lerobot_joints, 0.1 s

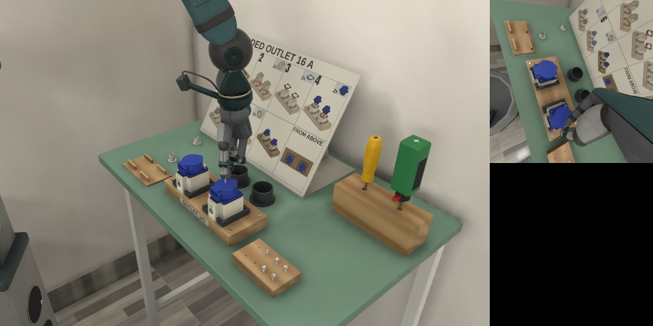R joints 87 57 97 22 -57, 65 -483 137, -52 24 -82, 69 -44 -57, 0, tips 15 36 124, 16 56 125, 7 44 73. Torso joints 838. Base. Camera -639 -424 608, 84 -11 -54, -13 -99 1
{"j1.pos": 87.1, "j2.pos": 57.0, "j3.pos": 96.8, "j4.pos": 21.9, "j5.pos": -57.0, "grip.pos": 0, "thumb_x.pos": 14.9, "thumb_y.pos": 36.1, "thumb_z.pos": 124.4, "index_x.pos": 16.0, "index_y.pos": 55.9, "index_z.pos": 125.5, "middle_x.pos": 6.6, "middle_y.pos": 43.9, "middle_z.pos": 72.9, "t1.pos": 838.1, "forward.pos": 0.0, "left.pos": 0.0, "turn_left.pos": 0.0}

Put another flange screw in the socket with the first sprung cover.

{"j1.pos": 81.7, "j2.pos": 59.5, "j3.pos": 92.1, "j4.pos": 33.4, "j5.pos": -75.1, "grip.pos": 0, "thumb_x.pos": 15.0, "thumb_y.pos": 37.3, "thumb_z.pos": 124.4, "index_x.pos": 15.8, "index_y.pos": 54.9, "index_z.pos": 125.3, "middle_x.pos": 6.6, "middle_y.pos": 43.9, "middle_z.pos": 73.2, "t1.pos": 838.1, "forward.pos": 0.0, "left.pos": 0.0, "turn_left.pos": 0.0}
